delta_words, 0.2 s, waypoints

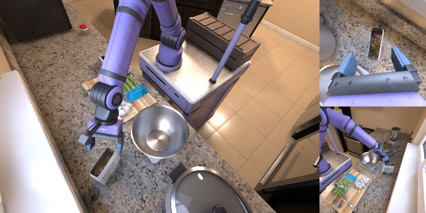R -139 527 180, -8 83 -55, -99 -1 13, 88. Camera 750, 8 82 57, 100 -9 0

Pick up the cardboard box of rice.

R down 4 tipaway 0
